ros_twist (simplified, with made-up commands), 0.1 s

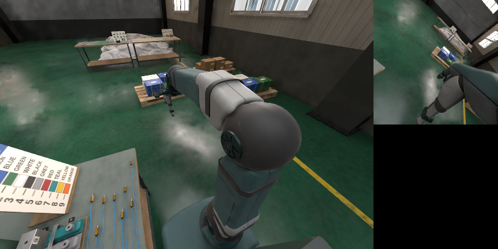R 563 26 1206, 0 1 -100, 100 1 0, 72, tips 15 -12 123, 16 106 124, 6 44 74. Base. Head -22 42. Camera 17 143 1588, 69 -27 -67, -37 -93 0

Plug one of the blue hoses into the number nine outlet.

twist: {linear: {x: 0.000, y: 0.000, z: 0.000}, angular: {x: 0.00, y: 0.00, z: 0.00}}
gripper: {position: 0.072}
thumb: {thumb_x: 0.000, thumb_y: 0.000, thumb_z: 0.000}
index: {index_x: 0.000, index_y: 0.000, index_z: 0.000}
middle: {middle_x: 0.000, middle_y: 0.000, middle_z: 0.000}
cmd_vel: {linear: {x: -0.283, y: 0.000}, angular: {z: -0.02}}
head: {pan: 0.00, tilt: 0.00}
